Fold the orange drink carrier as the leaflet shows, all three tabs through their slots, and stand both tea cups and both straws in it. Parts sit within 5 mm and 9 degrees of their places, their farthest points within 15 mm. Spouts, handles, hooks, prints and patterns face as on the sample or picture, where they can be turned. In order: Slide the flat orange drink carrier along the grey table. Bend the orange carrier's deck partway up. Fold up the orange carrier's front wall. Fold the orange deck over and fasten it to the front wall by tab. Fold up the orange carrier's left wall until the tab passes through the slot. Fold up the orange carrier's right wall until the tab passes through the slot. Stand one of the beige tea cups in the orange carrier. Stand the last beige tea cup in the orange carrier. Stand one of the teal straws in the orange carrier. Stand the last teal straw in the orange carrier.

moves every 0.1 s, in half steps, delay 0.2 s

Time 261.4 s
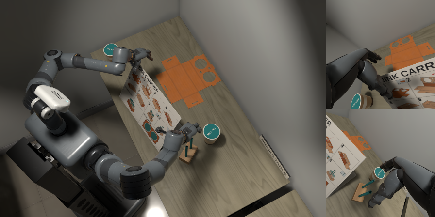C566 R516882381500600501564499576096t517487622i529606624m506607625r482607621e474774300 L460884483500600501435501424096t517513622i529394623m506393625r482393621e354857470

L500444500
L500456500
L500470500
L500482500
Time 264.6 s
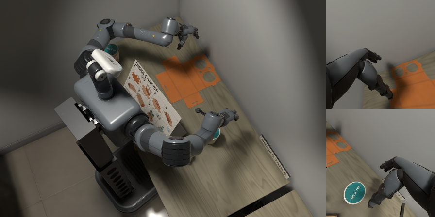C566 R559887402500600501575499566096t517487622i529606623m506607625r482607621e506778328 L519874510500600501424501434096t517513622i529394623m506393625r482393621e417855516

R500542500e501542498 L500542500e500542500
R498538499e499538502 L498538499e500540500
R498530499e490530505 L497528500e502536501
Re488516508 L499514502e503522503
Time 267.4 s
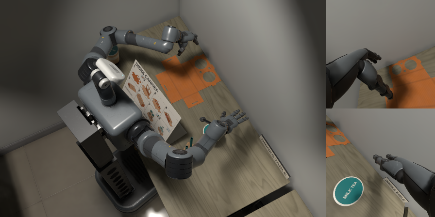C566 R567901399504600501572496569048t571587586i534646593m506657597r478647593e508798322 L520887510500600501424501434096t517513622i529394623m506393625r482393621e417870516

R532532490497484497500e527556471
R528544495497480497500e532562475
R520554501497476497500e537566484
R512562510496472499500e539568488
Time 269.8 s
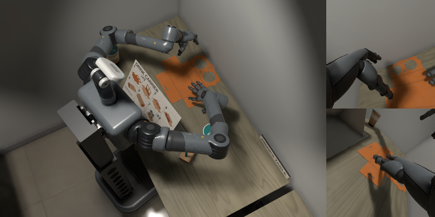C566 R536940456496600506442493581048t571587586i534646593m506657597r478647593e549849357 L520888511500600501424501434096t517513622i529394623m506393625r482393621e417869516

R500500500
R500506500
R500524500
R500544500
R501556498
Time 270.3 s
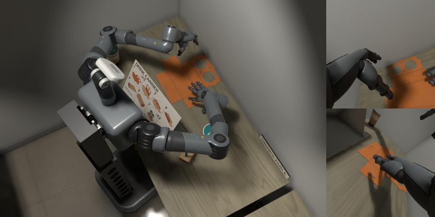C566 R536940456496600506442493581048t571587586i534646593m506657597r478647593e549849357 L520887511500600501424501434096t517513622i529394623m506393625r482393621e417869516

R503558497
R501552496
R501542496e498520514
R501532498e498514509
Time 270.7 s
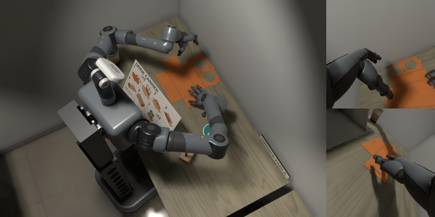C566 R537951456496600506442493581048t571587586i534646593m506657597r478647593e548857360 L520888511500600501424501434096t517513622i529394623m506393625r482393621e417869516

R501526498e498516509
R500526497e496518505
R501526496m500499502
R500524497497500497500m500498503
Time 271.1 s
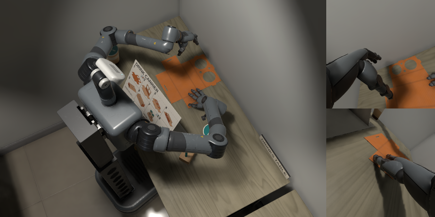C566 R537959456495600506442492581048t572587586i534646593m506658595r478647593e548861362 L520887510500600501424501434096t517513622i529394623m506393625r482393621e417870516

hold
R500520497t500498502m500497504
Rm500497505
hold
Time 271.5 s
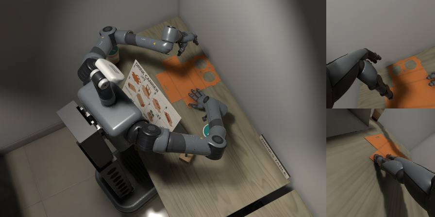C566 R537959456493599508442489581047t571588584i534646592m506658595r478648592e547863361 L520887510500600501424501435096t517513622i529394623m506393625r482393621e417870516

Rt500498503m500496505
R496518502t500497503
R488520514
R478520526t499497503m500497504
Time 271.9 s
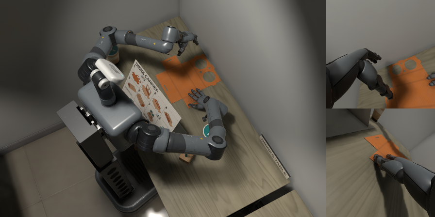C566 R537959456492599508442489581047t571588585i534646593m506657596r478648593e547864361 L519887510500600501424501434096t517513622i529394623m506393625r482393621e417870516

R471520533t500497503
R469520539m500497503
R466522542t500498502m500497502e500490558
R465522541t500499502m500498501e499488560
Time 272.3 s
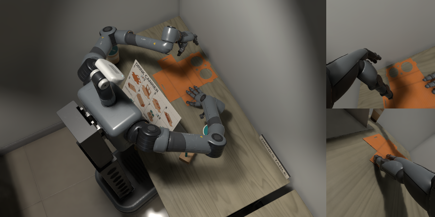C566 R533959460492599509442488581047t570587586i534646593m506656598r478648593e547864365 L519887510500600501424501434096t517513622i529394623m506393625r482393621e417870516

R466522540m500498501e498488558
R468522541m500498500e495490561
R466522542m500499499e492492564
R466522542494500492500t501498502m500499498e491490563
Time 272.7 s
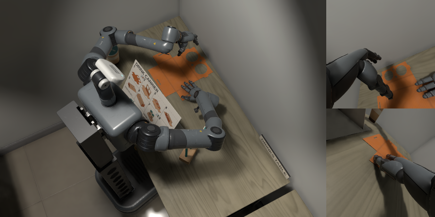C566 R526959469492599509442488581047t570587586i534646593m506656598r478648593e546864373 L520887510500600501424501434096t517513622i529394623m506393625r482393621e417870516

R468522544m500500499e488488563
R469520542e486488562
R468520544t500498502m500500502e485486561
R470520545e482490561
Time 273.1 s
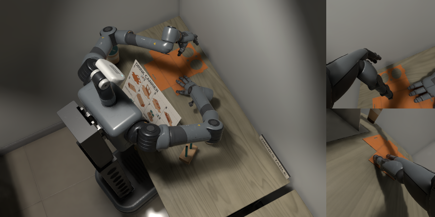C566 R518959477491599508442489580047t572587586i534646593m506655596r478648593e545865382 L520887510500600501424501434096t517513622i529394623m506393625r482393621e417870516

R471520543m500499503e480492564
R471520543497502492500m500498504e478492560
R472520545t497500502m500498503e475494557
R472520545
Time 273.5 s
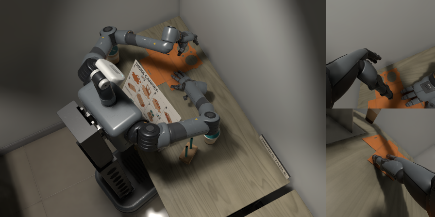C566 R510959487492599507441490580050t574585587i534646593m506657596r478648593e542865392 L520887510500600501424501434096t517513622i529394623m506393625r482393621e417870516

R472520545t496501501
R477522536t495502501m500499501
R487522521t494503500
R498522509m500500499
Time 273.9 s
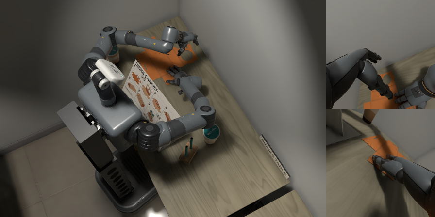C566 R503959496492599508442489581050t574584587i534646593m506656598r478648593e537866400 L520887510500600501424501434096t517513622i529394623m506393625r482393621e417870516

hold
Rt495503501m500500499
Rm500500499
Rm500500498
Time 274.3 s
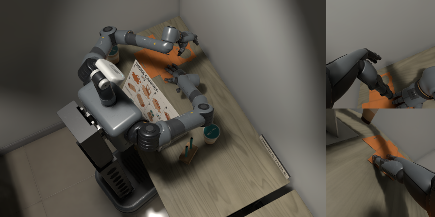C566 R501959498492599508442489581050t574584587i534646593m506656598r478648593e536867402 L520887510500600501424501434096t517513622i529394623m506393625r482393621e417870516

Rt493504500m500500498
Rt492505500m500501497
Rt492505499m500502496
Rm500502495 Lm500513500r500505501
R503520505t492505499m500503494 Lm500539491r502527499
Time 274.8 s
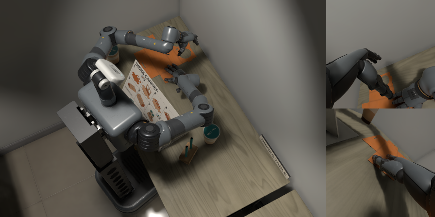C566 R501959498492599508442489580050t573585587i534646593m506656597r478648593e536867402 L520887510500600501424501434096t517513622i529394623m506393625r482393621e417870516

Rt493504500m500503494 Li500501500m500556469r505559478
Rm500503494 Lm500547455r504559453
Rm500503494 Lm500523461r502535449
Rm500501497 Lr500509468
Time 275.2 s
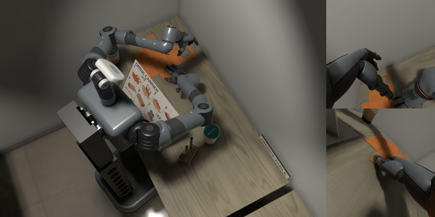C566 R500960498492599507441489580048t570588585i534646593m506658595r478648593e536867402 L519887510500600501424501434077t517513622i529395624m506443605r486440611e417870516

Rm500499502 Lm500501493r500500489
Rt496502501m500498503 Lr500500496
Rm500499502 L502506510t500496501i499509501r500500498
Rt496501501m500498503 L506514524499504502500t500490502i499515502
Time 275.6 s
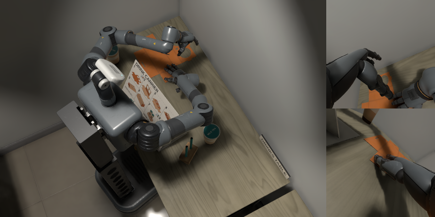C566 R500960498492599507441490580047t570588585i534646593m506658595r478648593e536867402 L520887510500600501424501434071t517513622i529395624m506456575r487460568e417870516

L513526540497510503500t500489501i499515497
Rt497500502m500497503 L517538557497514503500t500489500i499513491
L521548568497518503500t500490496i499512486
Rm500497503 L521558573496520505500t500488489i499511488
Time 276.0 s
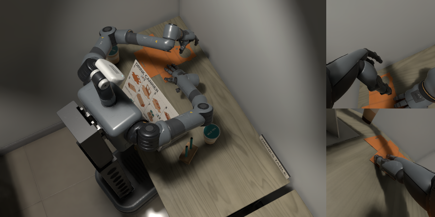C566 R500959498492599507441490580047t570588586i534646593m506658595r478648593e536867402 L521890514499600500422499437055t517504624i528409625m506456575r487460567e416870516

Rt497501501 L521566573496520505500t500487485i500504493
Rm500498503 L522572569498520506500t500489488i500503497
Rt498500501 L522578564498520506500t500497500i500504499m500500499
Rm500498504 L519582558497520503500t500503501i500501500
